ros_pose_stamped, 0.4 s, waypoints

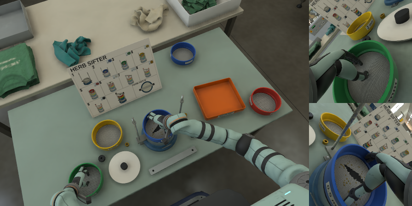R 536 4 108, 0 0 -100, 94 34 0, 81, tips 12 -21 95, 18 107 91, 4 103 95. L 476 408 16, -3 -8 -100, -94 34 0, 30, tips 16 -32 104, 17 -67 104, 4 -83 101. Base. Camera 195 158 1062, 43 -17 -89, -43 -90 -3
right_pose: {position: {x: 0.5359, y: 0.0045, z: 0.1078}, orientation: {x: -0.576, y: -0.818, z: 0.000, w: 0.003}}
right_gripper: {position: 0.0806}
right_thumb: {thumb_x: 0.0122, thumb_y: -0.0214, thumb_z: 0.0951}
right_index: {index_x: 0.0178, index_y: 0.1074, index_z: 0.0915}
right_middle: {middle_x: 0.0039, middle_y: 0.1026, middle_z: 0.0950}
left_pose: {position: {x: 0.4763, y: 0.4082, z: 0.0157}, orientation: {x: 0.574, y: -0.818, z: 0.025, w: 0.037}}
left_gripper: {position: 0.0301}
left_thumb: {thumb_x: 0.0165, thumb_y: -0.0322, thumb_z: 0.1035}
left_index: {index_x: 0.0166, index_y: -0.0667, index_z: 0.1038}
left_middle: {middle_x: 0.0036, middle_y: -0.0832, middle_z: 0.1013}
base: {forward: 0.0000, left: 0.0000, turn_left: 0.000}

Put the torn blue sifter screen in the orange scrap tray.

right_pose: {position: {x: 0.5363, y: 0.0046, z: 0.1096}, orientation: {x: -0.576, y: -0.818, z: 0.000, w: 0.003}}
right_thumb: {thumb_x: 0.0143, thumb_y: -0.0439, thumb_z: 0.0740}
right_index: {index_x: 0.0177, index_y: 0.1133, index_z: 0.0871}
right_middle: {middle_x: 0.0025, middle_y: 0.1234, middle_z: 0.0805}
left_pose: {position: {x: 0.4766, y: 0.4081, z: 0.0185}, orientation: {x: 0.574, y: -0.818, z: 0.026, w: 0.037}}
left_gripper: {position: 0.0806}
left_thumb: {thumb_x: 0.0131, thumb_y: 0.0197, thumb_z: 0.0980}
left_index: {index_x: 0.0181, index_y: -0.0966, index_z: 0.1001}
left_middle: {middle_x: 0.0035, middle_y: -0.0974, middle_z: 0.1011}
